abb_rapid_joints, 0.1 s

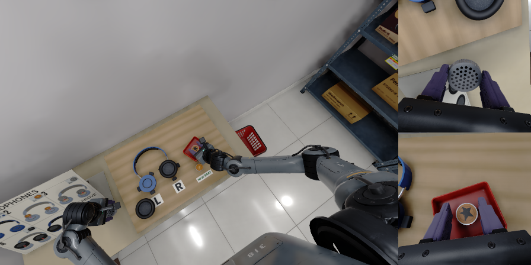R joints 12 35 -69 86 19 -32 -132, 444 -140 47, 68 19 -70, 27 -96 0, 47. L joints -3 -3 27 95 -56 -92 92, 370 329 101, 0 0 -100, -89 46 0, 55. Torso joints 691. Base. Camera 208 -28 938, 31 -18 -93, -50 -86 0
T_ROB_R: MoveAbsJ [11.7,34.8,-69.5,86.5,18.7,-31.6,-132.4], vmax, fine, tool0;
T_ROB_R: g_MoveTo 46.6;
T_ROB_L: MoveAbsJ [-3.1,-3.4,26.7,95.2,-56.5,-91.9,92.3], vmax, fine, tool0;
T_ROB_L: g_MoveTo 54.8;
Set_torso [690.8];
Set_base [0.0,0.0,0.0];

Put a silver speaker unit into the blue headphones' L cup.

T_ROB_R: MoveAbsJ [10.5,37.3,-69.4,94.4,20.9,-37.3,-133.4], vmax, fine, tool0;
T_ROB_R: g_MoveTo 55.6;
T_ROB_L: MoveAbsJ [-3.1,-3.4,26.9,95.3,-56.5,-91.9,92.3], vmax, fine, tool0;
T_ROB_L: g_MoveTo 44.8;
Set_base [0.0,-0.1,0.0];
